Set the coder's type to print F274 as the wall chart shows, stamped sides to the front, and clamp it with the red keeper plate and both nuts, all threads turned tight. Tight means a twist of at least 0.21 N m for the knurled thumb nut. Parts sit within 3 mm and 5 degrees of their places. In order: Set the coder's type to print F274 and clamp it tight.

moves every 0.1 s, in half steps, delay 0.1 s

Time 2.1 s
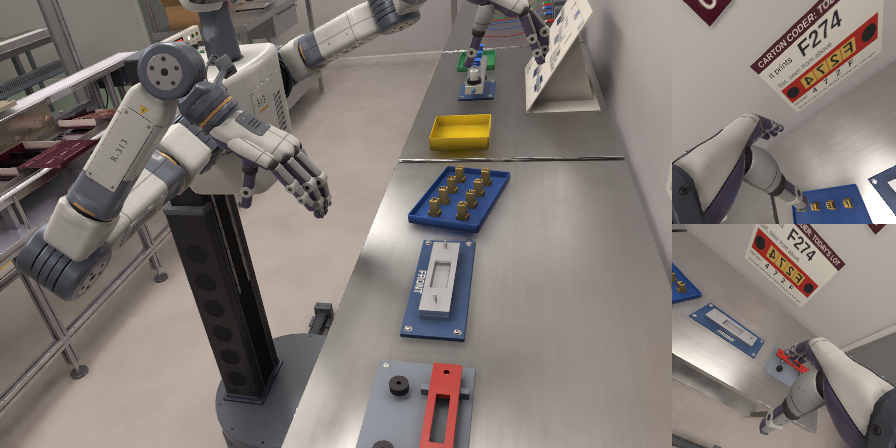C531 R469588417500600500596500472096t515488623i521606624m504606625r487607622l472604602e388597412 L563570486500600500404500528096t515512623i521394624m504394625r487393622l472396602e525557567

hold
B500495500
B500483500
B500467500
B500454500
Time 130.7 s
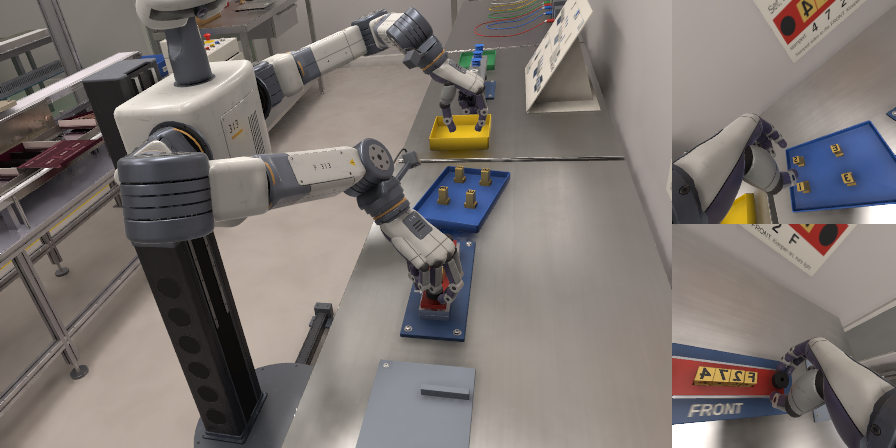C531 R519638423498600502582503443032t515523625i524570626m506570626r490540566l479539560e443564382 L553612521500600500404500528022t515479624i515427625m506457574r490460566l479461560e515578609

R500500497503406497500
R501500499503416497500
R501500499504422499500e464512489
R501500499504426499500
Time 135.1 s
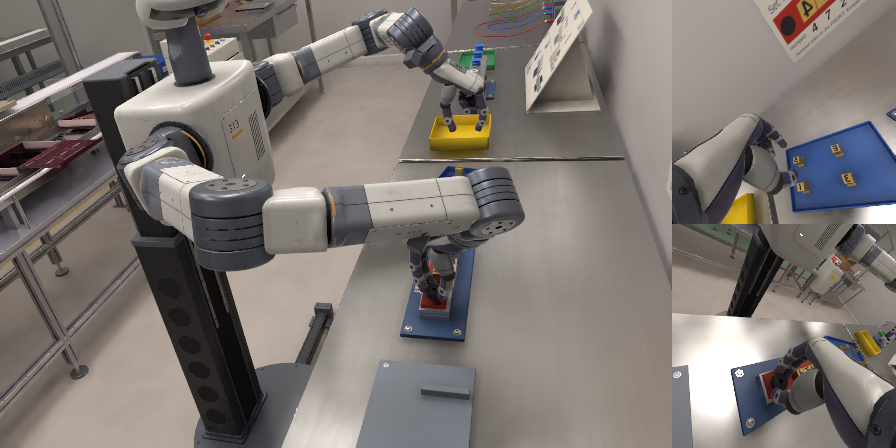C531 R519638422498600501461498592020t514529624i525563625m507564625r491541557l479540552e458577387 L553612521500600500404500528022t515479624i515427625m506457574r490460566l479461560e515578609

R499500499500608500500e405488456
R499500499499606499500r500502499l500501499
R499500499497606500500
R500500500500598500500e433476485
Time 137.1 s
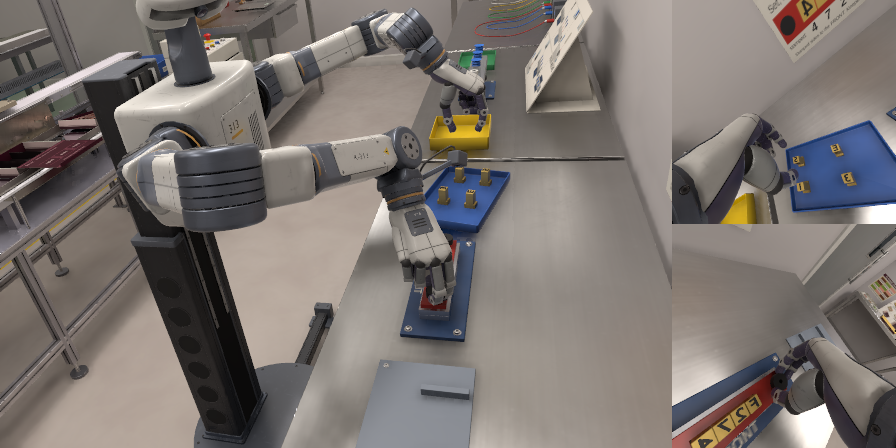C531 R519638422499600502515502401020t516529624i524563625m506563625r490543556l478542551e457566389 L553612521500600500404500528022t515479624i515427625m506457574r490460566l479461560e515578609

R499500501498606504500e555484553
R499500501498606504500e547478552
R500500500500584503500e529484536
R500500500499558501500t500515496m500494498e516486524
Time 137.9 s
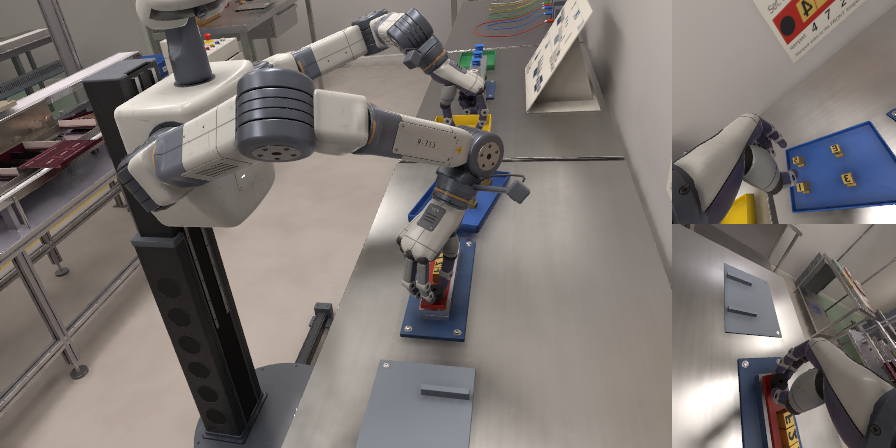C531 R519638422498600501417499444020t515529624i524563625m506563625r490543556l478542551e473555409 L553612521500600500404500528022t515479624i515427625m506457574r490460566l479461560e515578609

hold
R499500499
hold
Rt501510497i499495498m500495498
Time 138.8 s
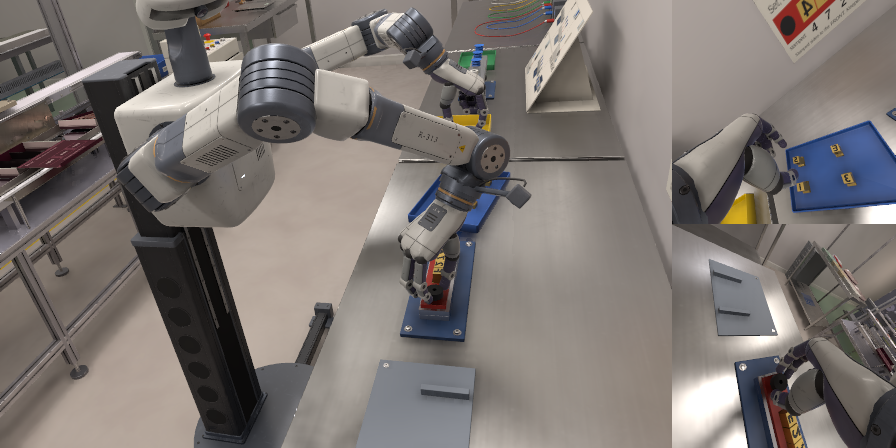C531 R519638422498600502414499449025t515526624i524566625m506566626r490543556l478542551e474550415 L553612521500600500404500528022t515479624i515427625m506457574r490460566l479461560e515578609

Rt500498500i500503500m500504500r500498506l501498505
Rm501501500r500498504l500498504
Rr500498507l501498506
hold
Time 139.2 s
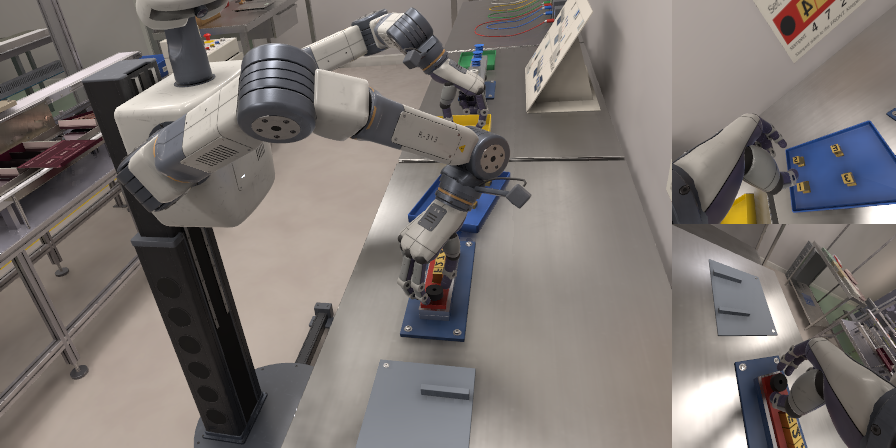C531 R519638422498600502414499449033t514523624i524570625m506571626r490541560l478540555e474550415 L553612521500600500404500528022t515479624i515427625m506457574r490460566l479461560e515578609

R500500500500490500500r500499505l501500504
R499500501501454499500l500500502e488498484
R499500501501416499500e475502463
R500500500501398499500e465512446
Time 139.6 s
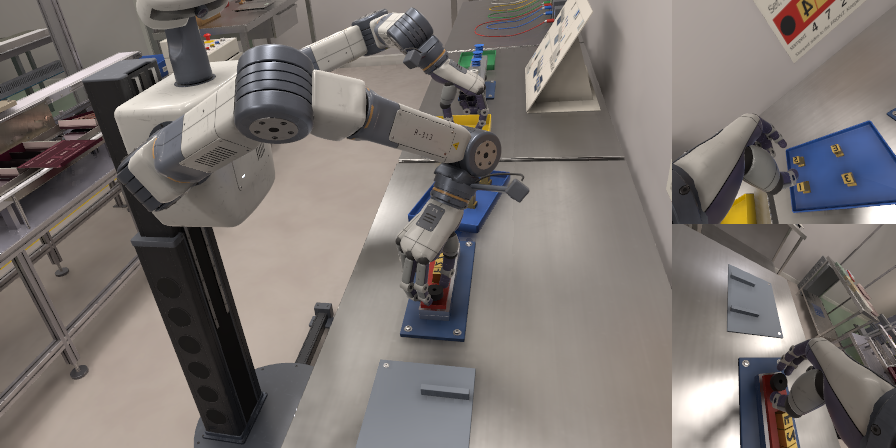C531 R519638422498600502427500431033t514523624i524570625m507571626r490540566l479539559e473550414 L553612521500600500404500528022t515479624i515427625m506457574r490460566l479461560e515578609

R500500500501394499500e457524434
R500500500502396496500e450528429
R500500500502396496500e441530427
R500500500502396496500e431536425
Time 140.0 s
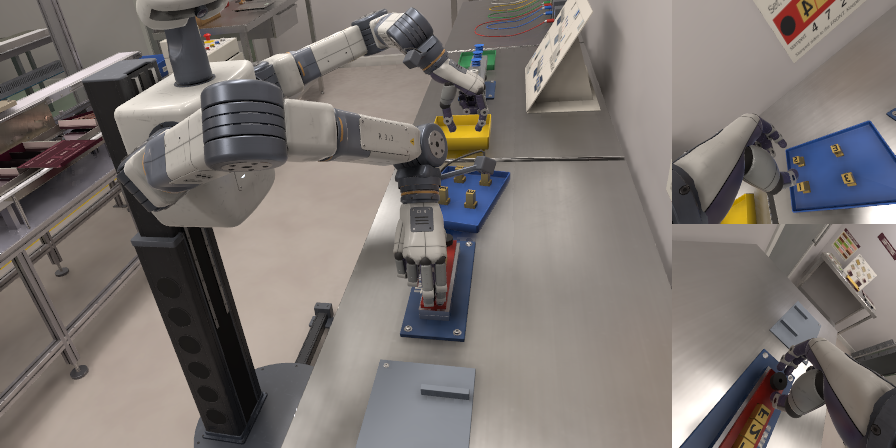C531 R519638422498600502506502400033t515523624i524570625m507571626r490540566l479539559e462556397 L553612521500600500404500528022t515479624i515427625m506457574r490460566l479461560e515578609

R499500499501396499500
R499500499501396499500e415534434
R500500500503396497500e406550434
R499502499503396497500
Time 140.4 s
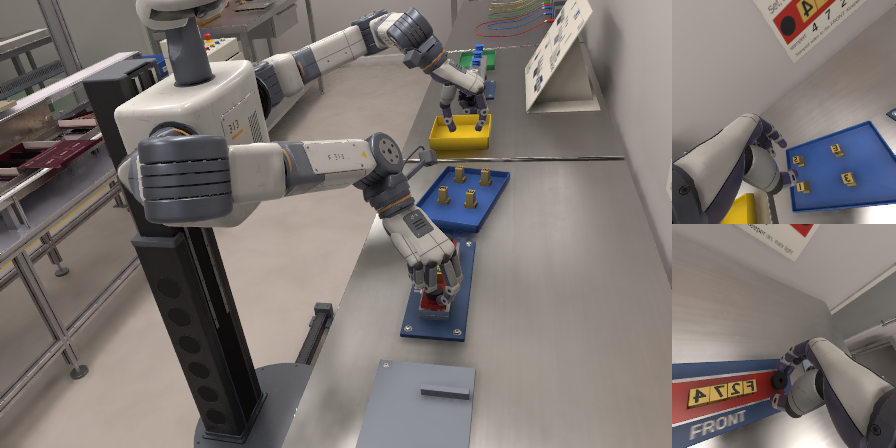C531 R519638423498600502568503426033t514523624i524570625m507571626r490540566l479539559e449561386 L553612521500600500404500528022t515479624i515427625m506457574r490460566l479461560e515578609

R499502496502398496500
R500500497502406496500e424526471
R501500499503416497500
R501500499503422500500
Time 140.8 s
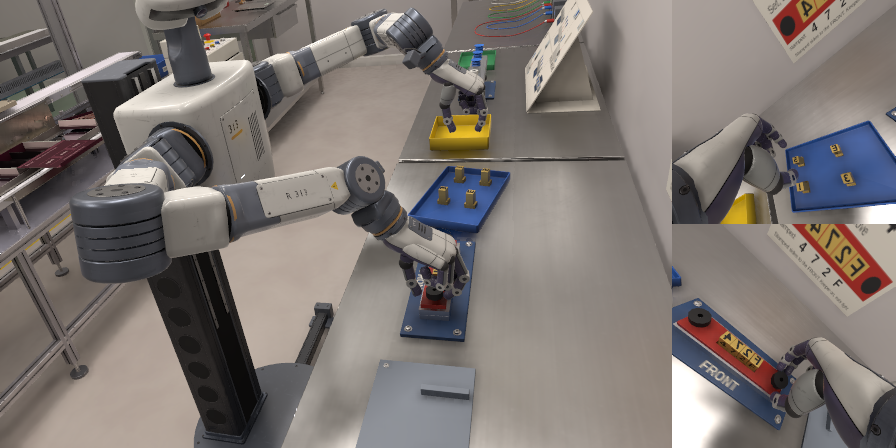C531 R519637422499600501600501498033t515523624i524570625m507571626r490540566l479539559e428570376 L553612521500600500404500528022t515479624i515427625m506457574r490460566l479461560e515578609

R501502499503426500500
R503502497504430499500e491530492
R503502497503430497500e500548492
R500500497501426499500e514554495
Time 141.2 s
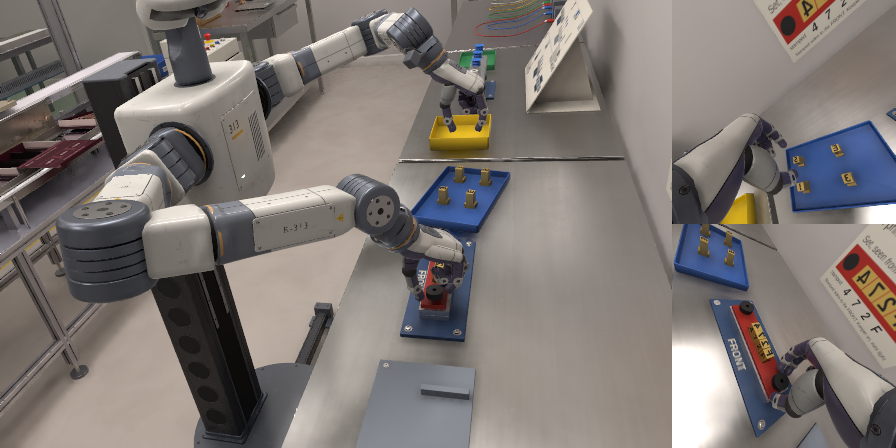C531 R519638422498600501587501549033t514523624i524570625m507571626r490540566l479539559e426577374 L553612521500600500404500528022t515479624i515427625m506457574r490460566l479461560e515578609

R499500499501422499500
R500500500501410499500
R503500500501400499500
R503502500501396499500
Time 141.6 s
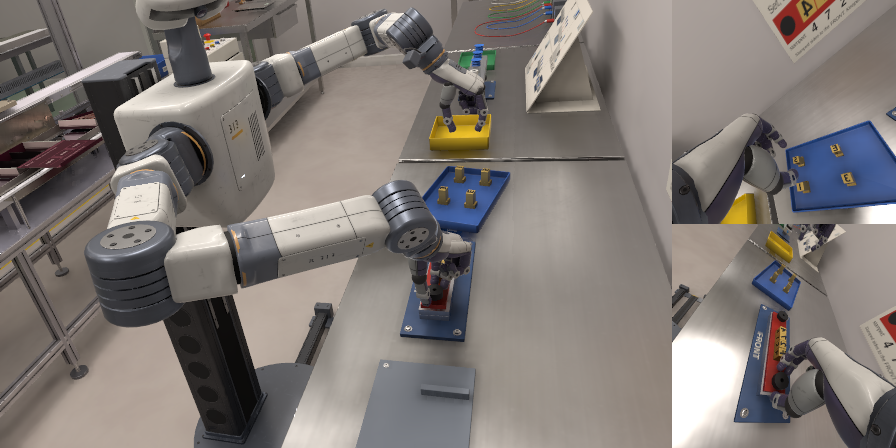C531 R519638422498600501541500591033t515523624i524570625m507571626r490540566l479539559e435584376 L553612521500600500404500528022t515479624i515427625m506457574r490460566l479461560e515578609

R501502501501394499500
R501500501501394499500e588504539
R501500501501394499500
R501500501500392500500e586494552
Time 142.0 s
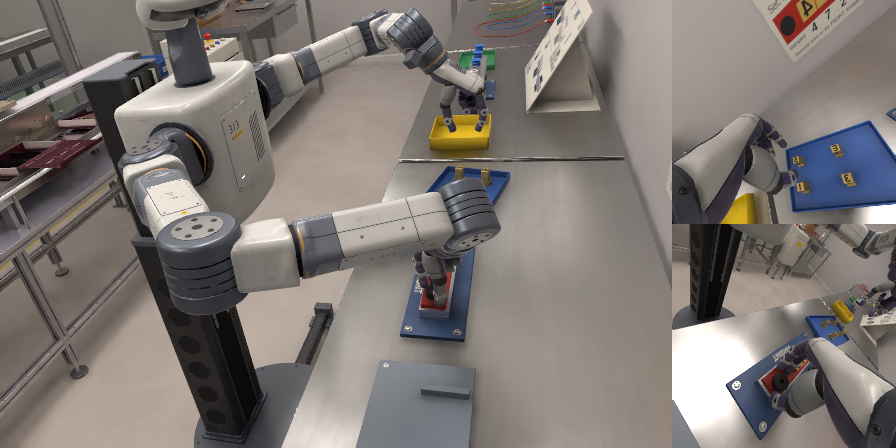C531 R519638422499600502475498597033t515523624i524570625m507571626r490540566l479539559e449586381 L553612521500600500404500528022t515479624i515427625m506457574r490460566l479461560e515578609

R500500500499392499500
R501500499499394499500e571484552
R501502499499394499500e561458553
R501500499496394498500e547444549
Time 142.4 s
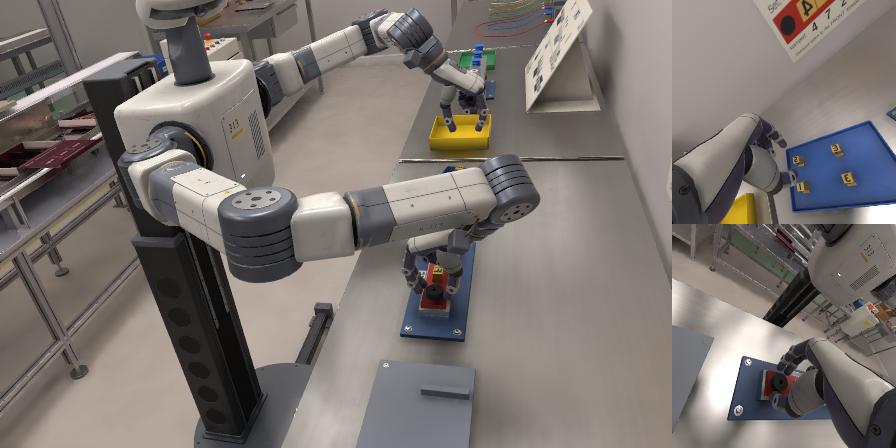C531 R519638422499600504414497551033t515523624i524570625m507571626r490540566l479539559e465585391 L553612521500600500404500528022t515479624i515427625m506457574r490460566l479461560e515578609

R500498500496398498500e533452540
R500496500497430500500
R500498497499470501500
hold
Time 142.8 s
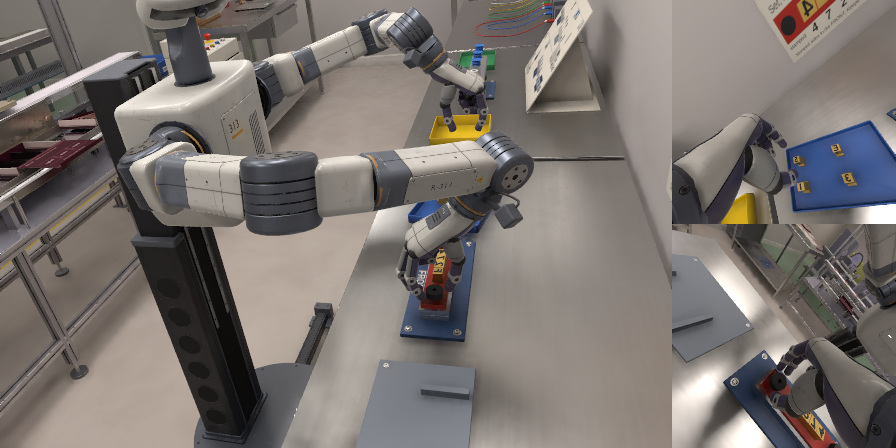C531 R519637422498600502400498493033t515523624i524570625m507571626r490540566l479539559e472576399 L553612521500600500404500528022t515479624i515427625m506457574r490460566l479461560e515578609

hold
R500500500499500499500t500504500i500497500m500496500
Rt500505500i500496500m500494500
Rt500505500i500496500
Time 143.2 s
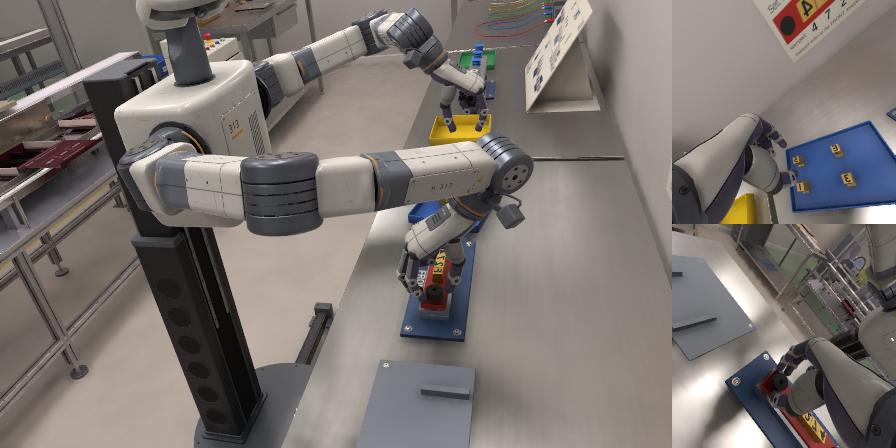C531 R519638422499600502400499492029t515525624i524569625m507569626r490540566l479539559e472576399 L553612521500600500404500528022t515479624i515427625m506457574r490460566l479461560e515578609

Rt500502500i500496500m500494500
Rt500499500i500496500m500494500
Ri500496500m500497500
Ri500496500m500500499
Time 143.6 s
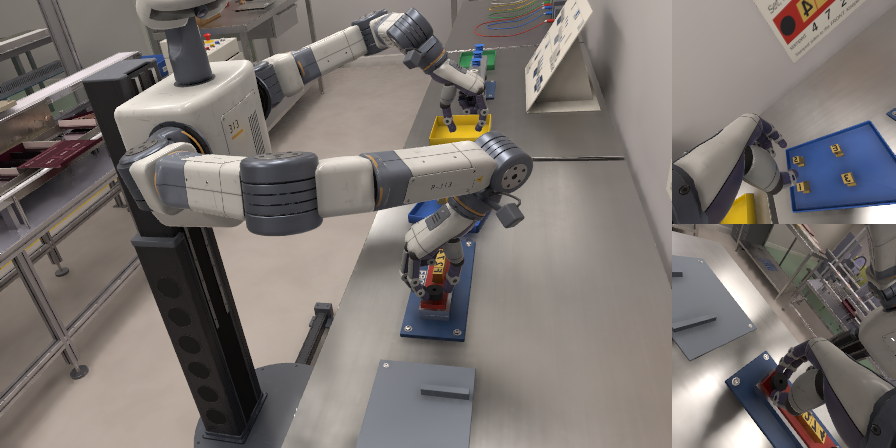C531 R519638422499600502400499492023t514525625i524564625m507563626r490540566l479539559e472575399 L553612521500600500404500528022t515479624i515427625m506457574r490460566l479461560e515578609

Rt501502500i499500500m500498499
Rt501508498i499498499m500495498r500501499
Rt501512498i499496499m499492498r500500497l501500497
Ri500495499
Rt501510498r500500497
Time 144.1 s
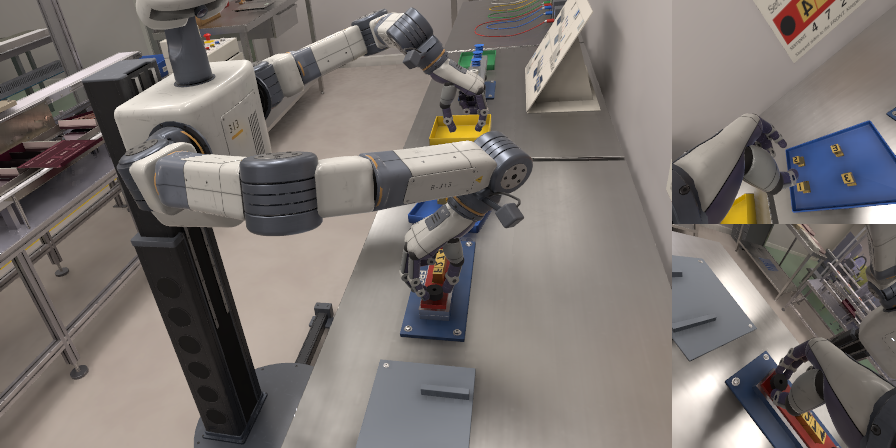C531 R519638422499600502400499492021t515527624i523563625m506563626r490540564l479539558e472575399 L553612521500600500404500528022t515479624i515427625m506457574r490460566l479461560e515578609

R500500500500502500500m500493497r500500497l501500497
R501500501500534500500r500500497e496500496
R500500500499576501500r500500497
R501500499499600501500r500500497l500500498e472508471
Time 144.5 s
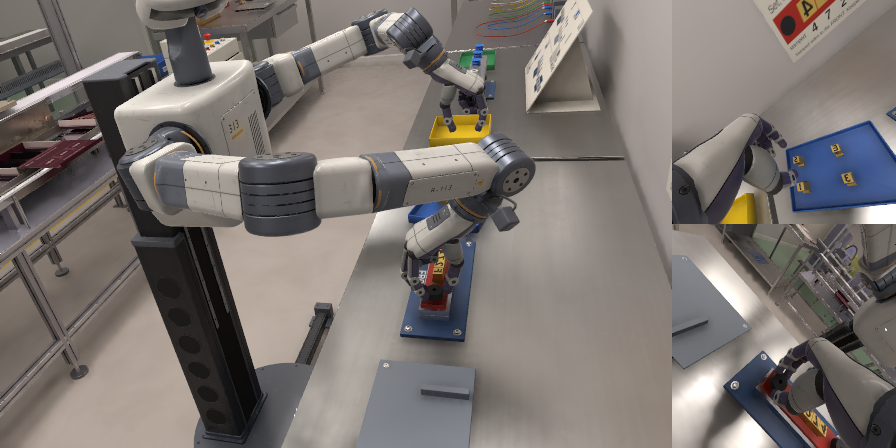C531 R519638422499600501400499509021t515527625i524563625m506562626r491540561l480539555e472575398 L553612521500600500404500528022t515479624i515427625m506457574r490460566l479461560e515578609

R501502499499606501500
R500500500499606501500t501511497i499495498m499492497r500501498l500501498e446504454
R500500500500606500500t501513497i499494498
R500500497500606500500t501514496m500491496r499501499e424498447
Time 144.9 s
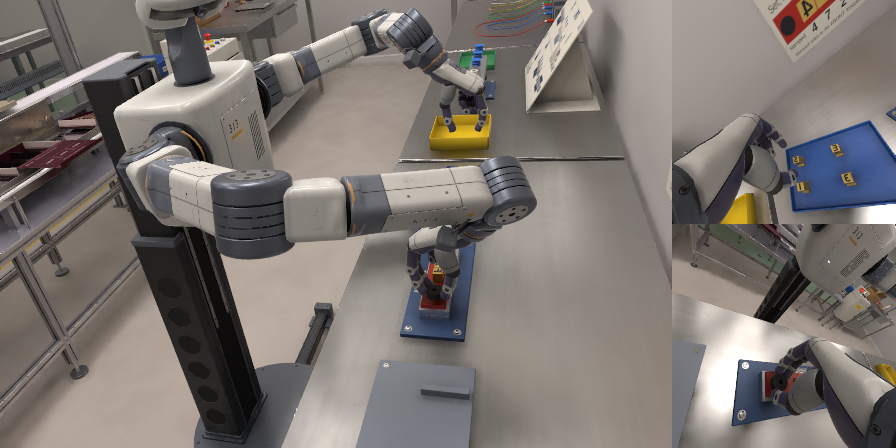C531 R519638422498600501435498576021t515527624i524562625m506562626r491540558l479540552e464577391 L553612521500600500404500528022t515479624i515427625m506457574r490460566l479461560e515578609

R500500497500606500500r499501499l500501499
R500500497500606500500e411494454
R499500499500606500500i498493498m499490496r500501499
R499500499499606501500e411482469
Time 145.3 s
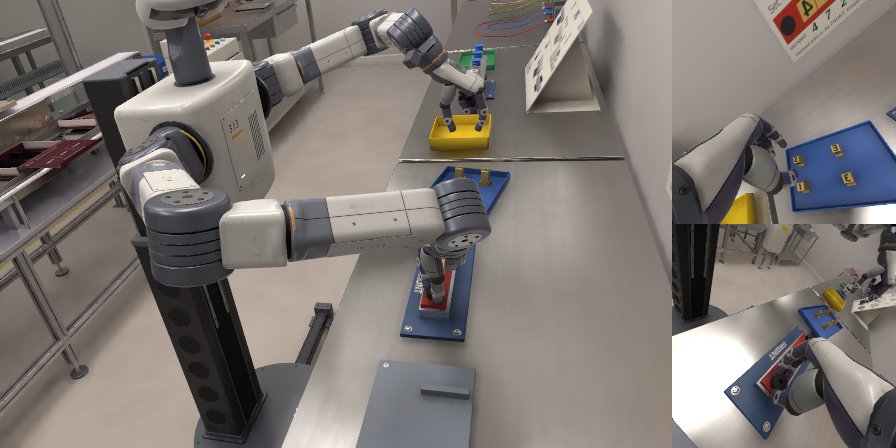C531 R519638422498600501518499598020t514528624i524563625m507563626r490541557l479541551e442576379 L553612521500600500404500528022t515479624i515427625m506457574r490460566l479461560e515578610

R499500499499604501500r500501499l500501499
R499500499499594499500e436470488
R499500499499582499500
R499500499499574499500
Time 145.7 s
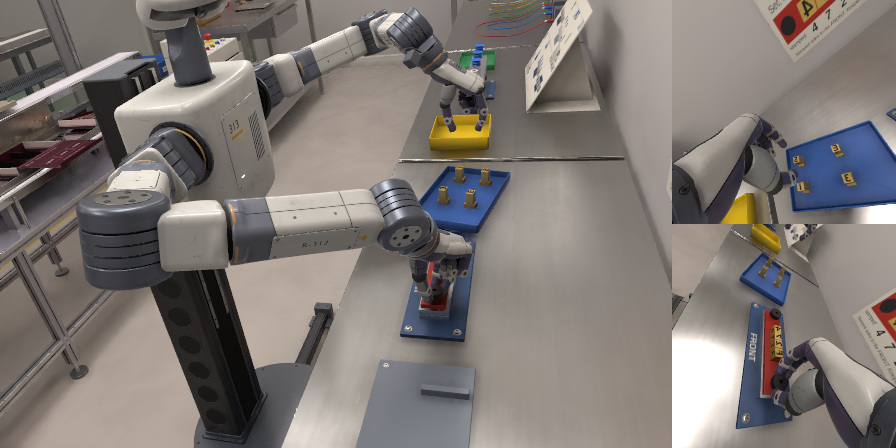C531 R519638422498600502572500570020t514528624i523563625m506563626r490542556l478542551e431572376 L553612521500600500404500528022t515479624i515427625m506457574r490460566l479461560e515578609

R499500499497570500500
R499500499499564501500e491484502
R497502500499564501500e497510497
R497502500499568501500e505528493
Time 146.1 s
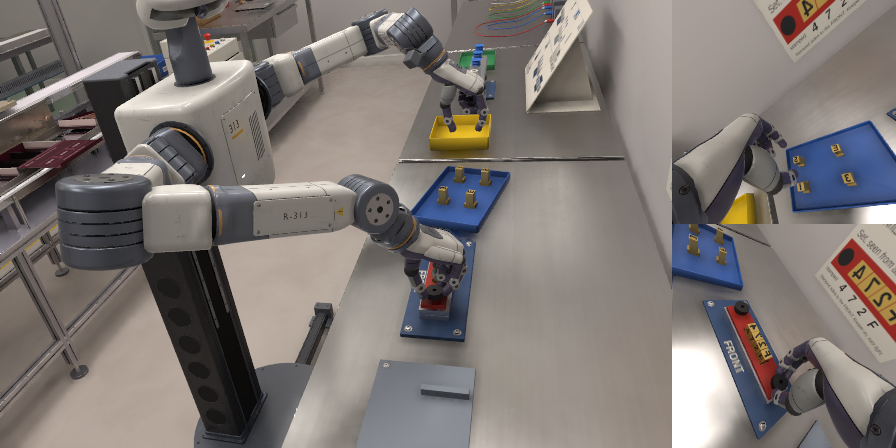C531 R519638422498600502596501527020t514528624i523563625m506563626r490542556l478542551e427566377 L553612521500600500404500528022t515479624i515427625m506457574r490460566l479461560e515578609

R499500499499578501500e520534496
R499500499497586503500e540522502
R499500499497596503500
R499500501497602503500
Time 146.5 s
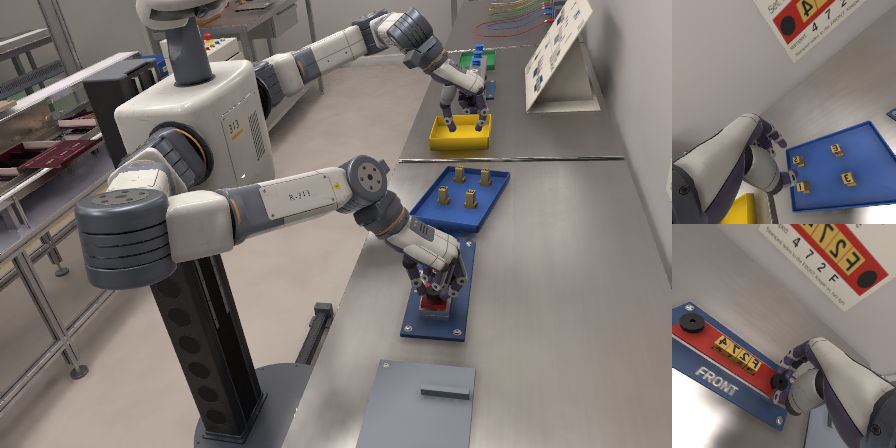C531 R519638422499600502595502468020t515528624i523563625m506562625r490542556l478542551e431572376 L553612521500600500404500528022t515479624i515427625m506457574r490460566l479461560e515578609

R499500501497604503500e594474542
R499500501497606503500
R499500501498606504500e592474558
R499500501498604504500
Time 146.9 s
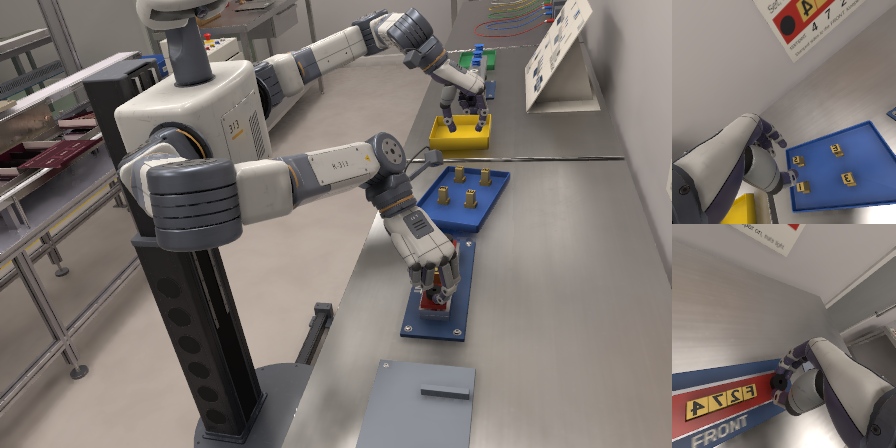C531 R519638422499600502546502411020t515527624i523562625m506562625r490542556l478542551e450568384 L553612521500600500404500528022t515479624i515427625m506457574r490460566l479461560e515578609

R499500501497604503500e571494552
R499500501497604503500e562490552
R499500501500604503500e551482551
R500500500500600503500e540484545
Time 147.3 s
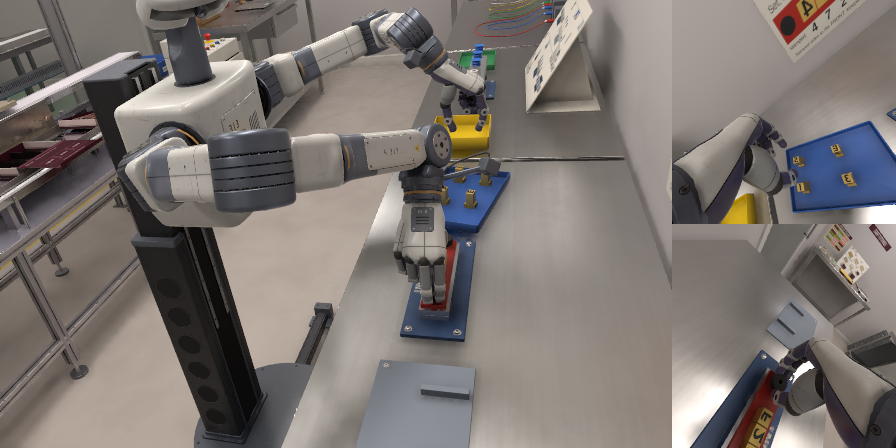C531 R519638422499600501471501404020t515527624i523562625m506562625r490542556l478542551e465565395 L553612521500600500404500528022t515479624i515427625m506457574r490460566l479461560e515578609

R501500501499580501500e528488534
R500500503499558501500e519480531
R500500503501550501500e517440555
R500500503501546501500e518420578
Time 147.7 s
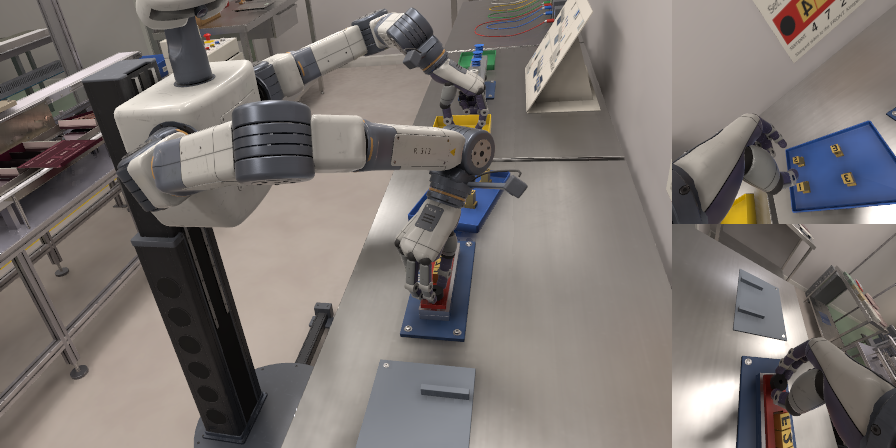C531 R519638422498600502425500434020t515527624i523562625m506562625r490542556l478542551e472562404 L553612521500600501404500528022t515479624i515427625m506457574r490460566l479461560e515578609

R501498501500532500500e513444560
hold
R500500500500502500500
hold
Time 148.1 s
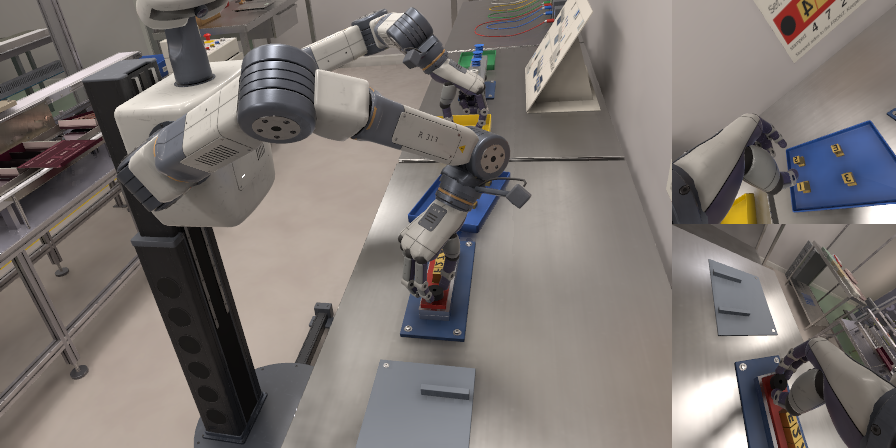C531 R519638422498600502414499450020t514527624i523562625m506562626r490542556l478542551e474550415 L553612521500600500404500528022t515479624i515427625m506457574r490460566l479461560e515578609

hold
hold
hold
Rt500508498i500496499m500495498r500501500
Rt500501500i500499500m500499500r500501500
